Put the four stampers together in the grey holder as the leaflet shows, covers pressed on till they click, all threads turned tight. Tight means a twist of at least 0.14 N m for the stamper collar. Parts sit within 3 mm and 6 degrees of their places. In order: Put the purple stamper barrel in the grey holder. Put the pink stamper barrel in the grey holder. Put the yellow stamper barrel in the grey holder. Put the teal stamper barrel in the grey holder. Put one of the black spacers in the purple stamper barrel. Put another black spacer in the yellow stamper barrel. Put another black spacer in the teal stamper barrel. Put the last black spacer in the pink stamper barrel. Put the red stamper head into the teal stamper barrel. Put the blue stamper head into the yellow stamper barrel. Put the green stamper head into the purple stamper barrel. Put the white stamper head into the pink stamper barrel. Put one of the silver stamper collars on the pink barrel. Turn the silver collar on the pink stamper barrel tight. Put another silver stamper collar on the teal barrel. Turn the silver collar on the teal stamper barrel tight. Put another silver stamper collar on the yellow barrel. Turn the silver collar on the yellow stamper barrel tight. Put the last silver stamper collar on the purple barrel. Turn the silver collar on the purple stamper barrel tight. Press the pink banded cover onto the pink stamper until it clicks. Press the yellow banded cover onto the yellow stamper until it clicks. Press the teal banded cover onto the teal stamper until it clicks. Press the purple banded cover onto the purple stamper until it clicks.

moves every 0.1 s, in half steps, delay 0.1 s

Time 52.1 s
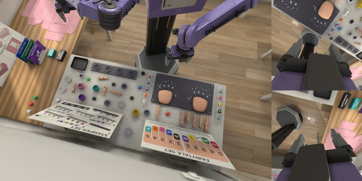C573 R403679418500600500401500485094e470622368 L549677343500600500401500486094e618607389

hold
R500504500 L500504500
R500514500e500516500 L500514500e500516500
R500532500e500532500 L500532500e500532500
R501550502e500548500 L500550500e500548500
R500564500e499558498 L500564500e501558497
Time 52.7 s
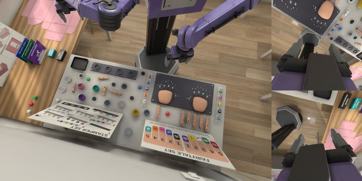C573 R403681418500600500401500485094e470624368 L549679343500600500401500486094e618609389

R500564500e499560498 L500564500e501558497
R500560500e499558498 L500560500e502558499
R500554500e500556500 L500556500e500556500
R501556502e500556500 L501558502e500556500
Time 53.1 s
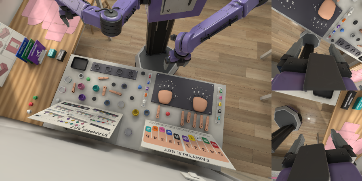C573 R403692418500600500401500485094e470635368 L549690343500600500401500486094e618620389

R500556500e500556500 L501556502e500556500
R500556500e500556500 L500556500e500556500
R500556500e500556500 L500554500e500556500
R500554500e500556500 L500554500e500556500
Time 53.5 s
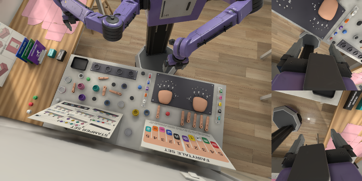C573 R403700418500600500401500485094e470642368 L549698343500600500401500486094e618627389

R500548500e501552502 L500550500e501552502
R500536500e503544501 L502538499e501546504
R500522500
hold
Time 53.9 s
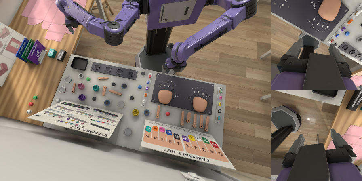C573 R403708418500600500401500485094e470650368 L549706343500600500401500486094e618635389

L501502502
hold
hold
hold
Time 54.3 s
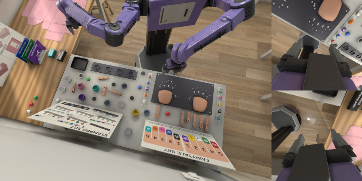C573 R403709418500600500401500485094e470652368 L549707343500600500401500486094e618637389

R502504479500500500466 L520500508500498500500
R501508456 L545500515
R502514421497500499500 L580500528500496500500
R502518394 L607500536500494500500
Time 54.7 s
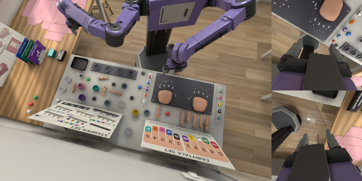C573 R403710414500600500401500485060e473653367 L552707345500600500401500485094e623636390

R503520374 L624500543500494500500
R504524364497498499500 L632500547500492500500
R502524362496498501500 L636500550
R501526361e539542486 L637500551502492499500
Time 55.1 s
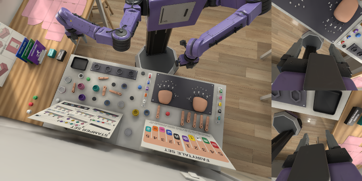C573 R403713395500600499401500485060e481659363 L571707351499600499402499481094e643633398

R503526360494500499500e533546487 L637500551e609498581
R502526358 L637500551502492499500e603502587
R502526358494500499500 L638500549502494499500
R502524358 L636500550502492499500
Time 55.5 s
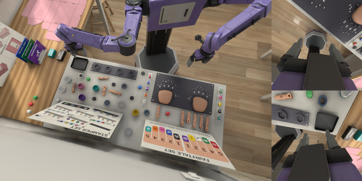C573 R403717376501600497401500485060e485664362 L590707358499600499402499478094e656633407

R503524360496498501500 L635502548502492499500
R503524360496498501500 L628502548
R500526359 L608502540502494499500
R500526359494500499500 L582500531
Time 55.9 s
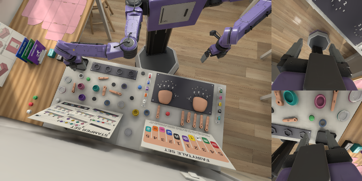C573 R403721354501600496401500484060e487670361 L612707365499600499403499474094e671637423

R499526360494500499500e466538504 L551500518e522518539
R500524359 L527500511
R499524365496500501500
R499524372494498502500
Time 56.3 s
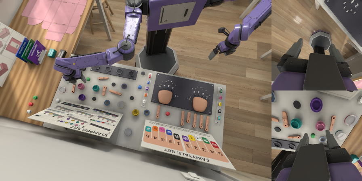C573 R403725329502600494401501484060e480677362 L622708369499600500404499473094e677642432

R499530403
R499532435
R499524467496500501500
hold
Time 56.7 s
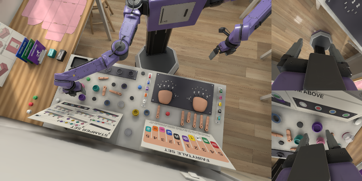C573 R404730314502600493401500483060e473679364 L623708369500600500404500473094e677641432

hold
hold
R498500501
hold
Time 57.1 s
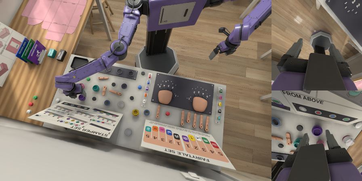C573 R404731312501600491401500484060e472680364 L623707369500600500404500473094e677641432

hold
R499516498
R499532496
R499550496
R498556497
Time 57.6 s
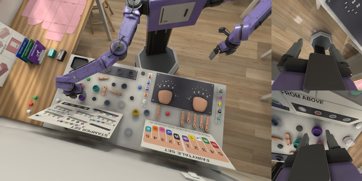C573 R403734312501600491401500484060e472681364 L623707369500600500404500473094e677641432

R499548498
R500536500
hold
hold
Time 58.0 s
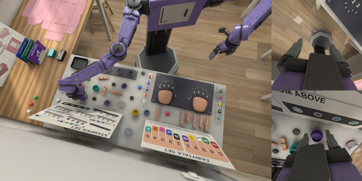C573 R403741312501600491401500484060e471684365 L623707369500600500404500473094e677641432

hold
R500502500500500500460
R500500500500500500460
R500500500500500500460
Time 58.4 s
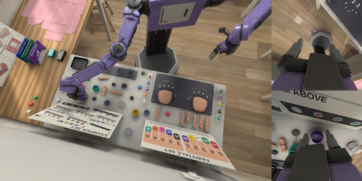C573 R403742312501600491401500484042e471685365 L623707369500600500404500473094e677641432

R500500500500500500490
R500500500500500500490
R500500500500500500490
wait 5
R501480502500504500500
R502458506500506500500
R506434515500510500500
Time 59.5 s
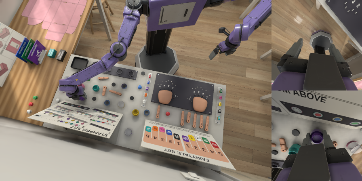C573 R403740312501600491401500485042e472684365 L622707369500600500404500473094e677641432

R510420529500514500500
R517422549500516500500
R525434568500518500500
R532454592502518499500
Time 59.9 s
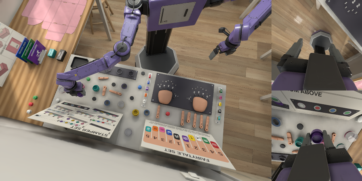C573 R405728318500600490400499493042e480679362 L623707369500600500404500473094e677641432

R539472609502518499500
R543486626503518498500
R546494634503518498500e584496498
R548498637503518498500e576494501
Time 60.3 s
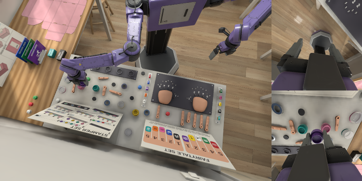C573 R411724336499600490400499503042e493677361 L623708369500600500404500473094e677641432

R549502639502518499500e571496505
R549502639502516499500e562490506
R547506635502516499500e551492506
R540520615503516498500e538504506
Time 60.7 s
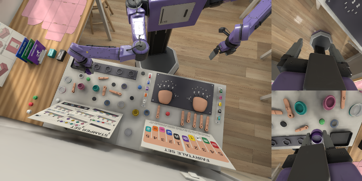C573 R419725357498599490401499512042e504676361 L623707369500600500404500473094e677642432

R532538592503518498500
R520552561503516498500
R511554536502512499500
R505538518
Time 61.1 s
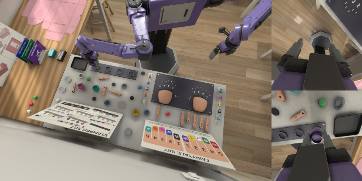C573 R423731369498600491402500521042e507680362 L623708369500600500404500473094e677642432

R503520508500504500500
hold
hold
hold
R499512498
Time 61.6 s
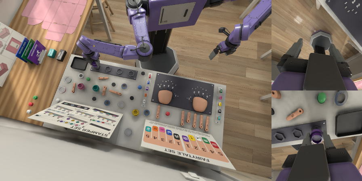C573 R423734370498600491403500522042e507681362 L623707369500600500404500473094e677642433

R501524497
R501534497
R502534499
R502526499
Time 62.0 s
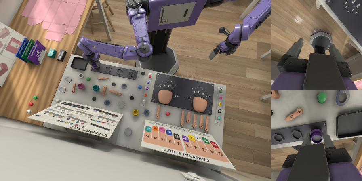C573 R423737370498600492403500522042e508684363 L623707369500600500404500473094e677642433

R500518500500500500516
R500516500
hold
hold
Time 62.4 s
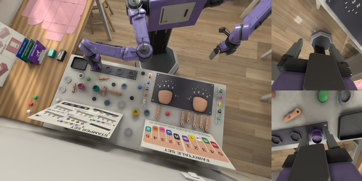C573 R423740370498600492403500522058e508686363 L623708369500600500404500473094e677642433

hold
hold
hold
hold
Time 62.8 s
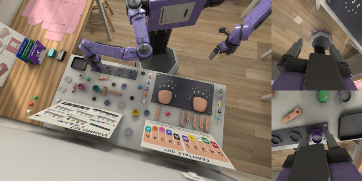C573 R424740370498600492403500522058e508686363 L623707369500600500404500473094e677642433

R499482498501484502500
R495462496501468502500e494466495
R481444486502450503500e480452492
R463438474502436503500
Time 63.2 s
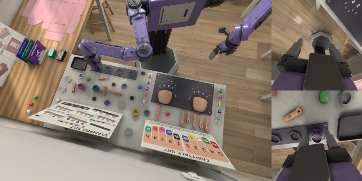C573 R423737369498600492401499513058e507682362 L623707369500600500404500473094e677641432

R439450457502430503500
R419466442504426502500
R402482429505426504500
R392492421505424504500
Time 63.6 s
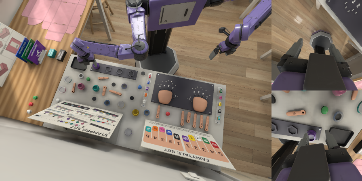C573 R414730363500600493403498475058e495673361 L623708369500600500404500473094e677641432

R388496419505424504500
R388498419503424505500
R390498421503426505500
R399502427503426505500
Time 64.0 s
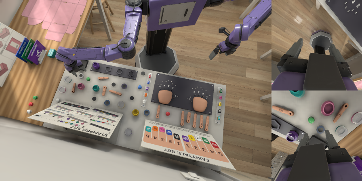C573 R399729351501600497419499442058e481671362 L623708369500600500404500473094e677641432

R422512442504434502500
R448520463504444502500
R475520481501464502500
R490512492499480503500
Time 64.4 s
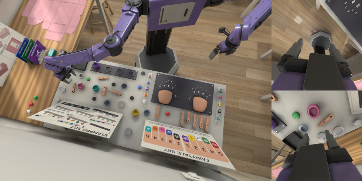C573 R384731341501600500448501415058e463672367 L622707369500600500404500473094e677641432

hold
hold
hold
R516500491
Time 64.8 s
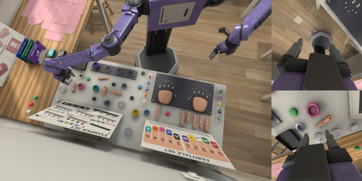C573 R384732341500600500453500412058e463672367 L623707369500600500404500473094e677641432

R534502482
R559502466e556506479
R577504457e568510475
R577514457
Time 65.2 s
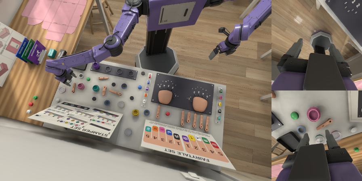C573 R389732338500600500453500412058e470673365 L623708369500600500404500473094e677642432

R566526465
R541544479
R522554490
R509550496
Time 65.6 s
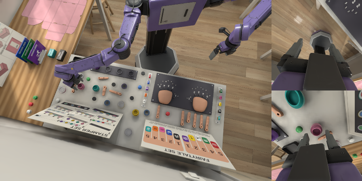C573 R399736332500600500453500412058e477676363 L623707369500600500404500473094e677641432

R502536499
R500520500
hold
hold
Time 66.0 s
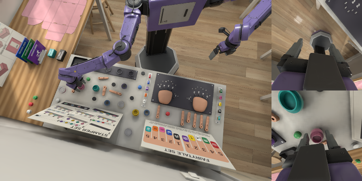C573 R399742332500600500453500412058e477678363 L623707369500600500404500473094e677641432

R500500500500500500460
R500500500500500500460
R500500500500500500460
R500500500500500500490
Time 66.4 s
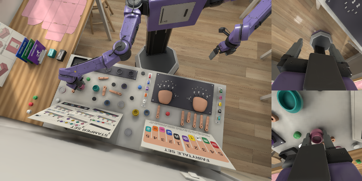C573 R399742332500600500453500412042e477678363 L623707369500600500404500473094e677641432

R500500500500500500490
R500500500500500500490
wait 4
Re497484499
Re493454500 Le500498500
Re485424506
R501500502e476408511
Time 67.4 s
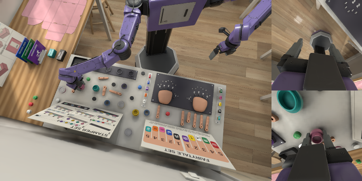C573 R399742332500600500453500412042e476673363 L623707369500600500404500473094e677641432

Re469406519
Re462410526
Re455416533
Re448426538
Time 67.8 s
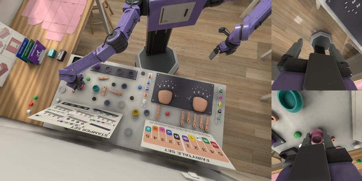C573 R399742332500600500453500412042e470659366 L623708369500600500404500473094e677641432

R501496497e451434541
R504480499500498500500e468444534
R512462506
R534452525500496500500
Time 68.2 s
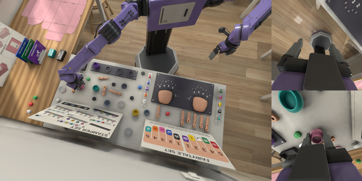C573 R400741332500600500453500412042e465651371 L622707369500600500404500473094e677641432

R558452545500496500500
R585466563500496500500
R603480572502496499500e580414525
R616490570502494499500e587420528
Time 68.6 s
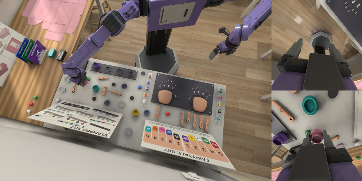C573 R409735339500600499455499411042e471640374 L623707369500600500404500473094e677641432

R627492561e591430530
R635494548502494499500e598442530
R641494536e602452532
R645494527502494499500e606462534
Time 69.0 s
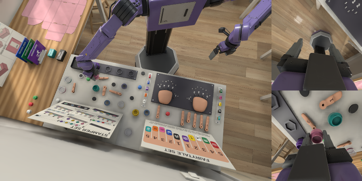C573 R431733348500600499458499409042e489626380 L623708369500600500404500473094e677641432

R645496524e607468538
R646496521502494499500e607474543
R646496521e608480547
R646496521502496499500e602482553
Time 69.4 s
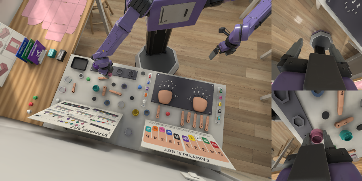C573 R454733352499600500461499408042e506621386 L623707369500600500404500473094e677641432

R646496521502496499500e581476565
R643496521501496497500e554468572
R633498520501494497500e530464569
R602508515e507472549
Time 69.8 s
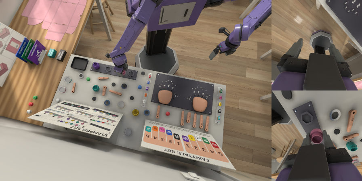C573 R477732355499600500463500407042e518617397 L623708369500600500404500473094e677641432

R570516510e490482524
R537516504e483490507
Re488494501
hold
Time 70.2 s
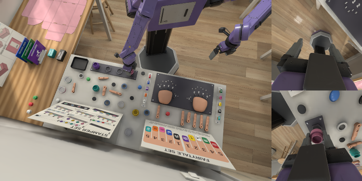C573 R485734356500600500464500407042e516614400 L623707369500600500404500473094e677641432

R503500501
hold
hold
hold
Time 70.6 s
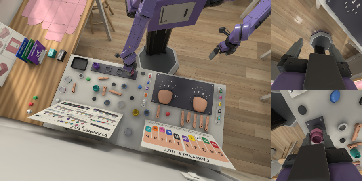C573 R486734356500600500464500407042e516614400 L623708369500600500404500473094e677641432

R499512498
R498524497
R499534498
R499534498
R500526500
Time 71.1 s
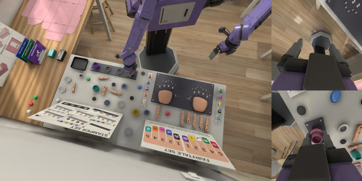C573 R485738356500600500464500407042e515616396 L623708369500600500404500473094e677641432

R500516500498498501516
R500508500
hold
R500502500500500500500
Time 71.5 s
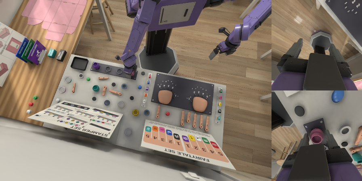C573 R485740356500600500465500406058e514617394 L623707369500600500404500473094e677641432

hold
hold
hold
R500476500500512500500e512492518
R499452496500524500500e525488533
